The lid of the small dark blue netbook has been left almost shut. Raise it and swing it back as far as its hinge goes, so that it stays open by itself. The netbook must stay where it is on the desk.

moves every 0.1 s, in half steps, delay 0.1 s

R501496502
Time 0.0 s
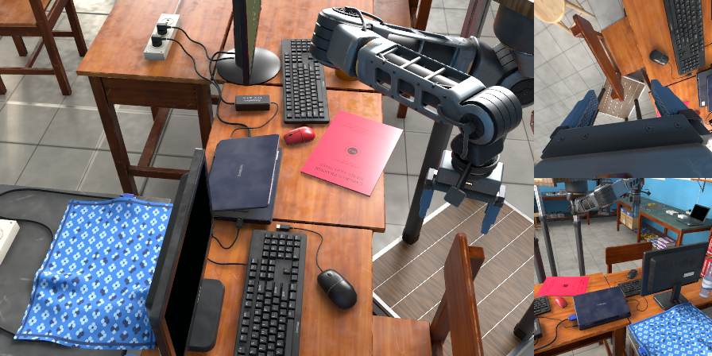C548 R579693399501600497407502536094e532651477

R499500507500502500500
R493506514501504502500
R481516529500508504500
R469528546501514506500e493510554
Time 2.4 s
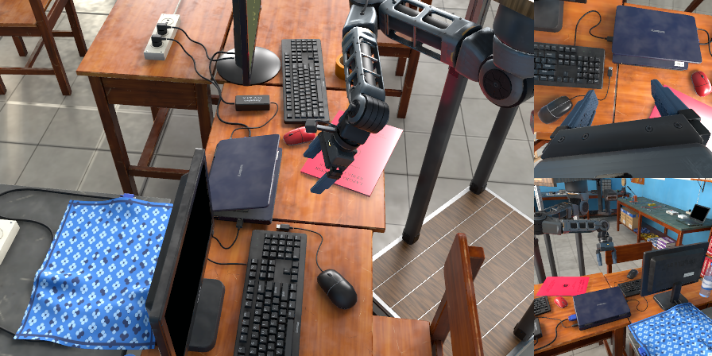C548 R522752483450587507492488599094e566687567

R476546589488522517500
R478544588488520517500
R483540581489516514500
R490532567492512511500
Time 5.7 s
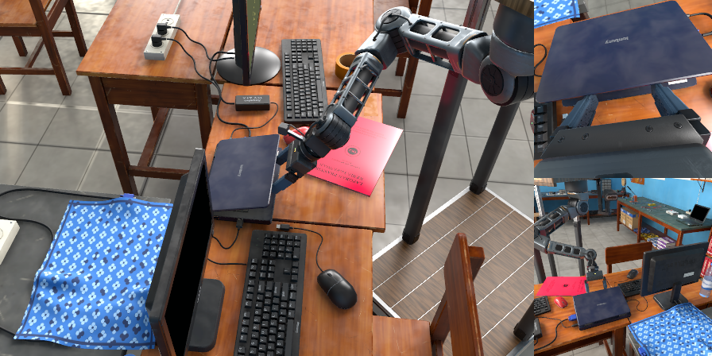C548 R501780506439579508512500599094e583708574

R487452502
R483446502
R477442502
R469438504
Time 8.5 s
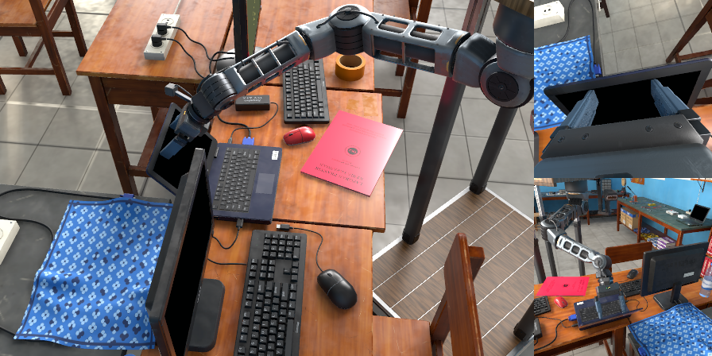C548 R430755514436577507512501599094e548692548

hold
hold
hold
R517484498
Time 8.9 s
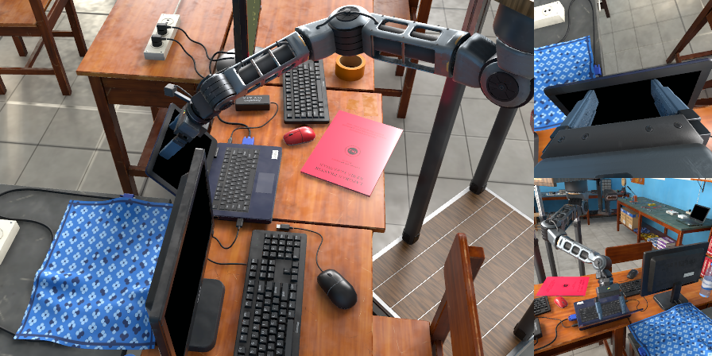C548 R430755514436577507511501599094e548693548

R531468496
R550448494
R567434492
R576424492501500502500
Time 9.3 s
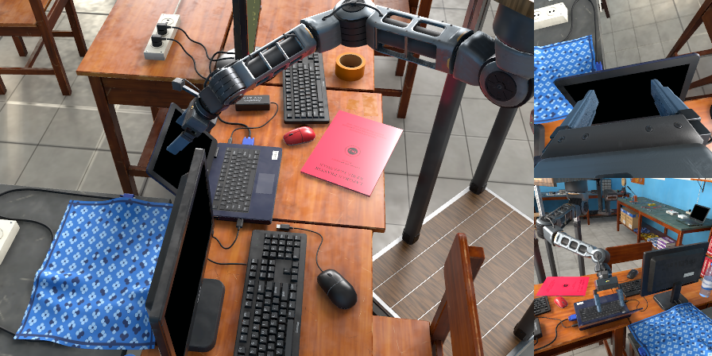C548 R440746513436577507512501599094e553687555

R576426492e539450545
R565438493
R547454495
R525474497
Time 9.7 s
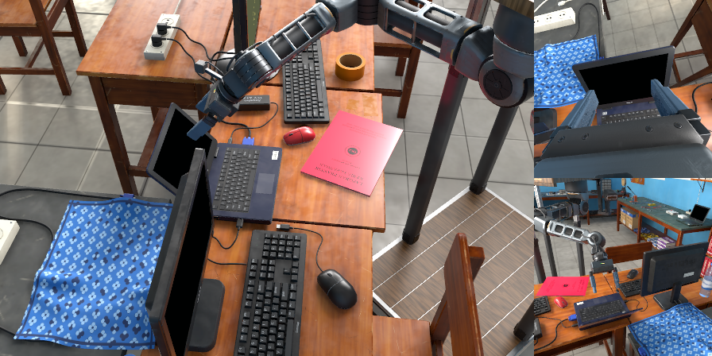C548 R453735511436576507512500599094e560679563

hold
hold
hold
hold
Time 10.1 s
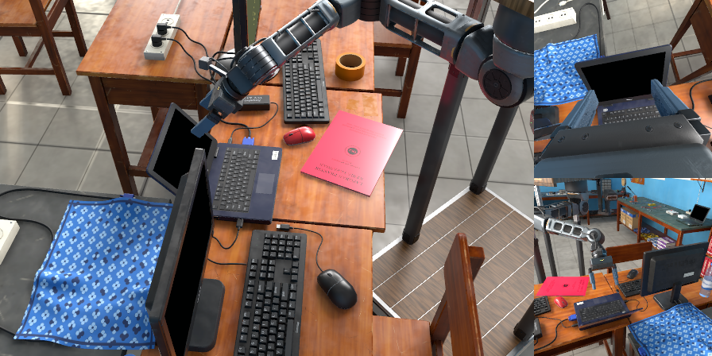C548 R454734511436576507512500599094e561678563

hold
hold
hold
hold
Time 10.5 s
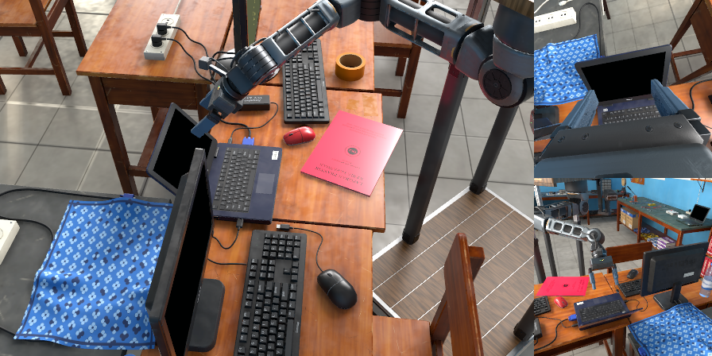C548 R454734511436577507512500599094e561678563

hold
hold
hold
hold
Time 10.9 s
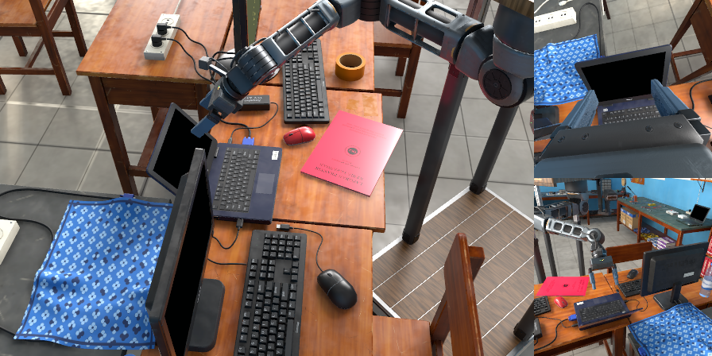C548 R454734511436577507512500599094e561678563

done
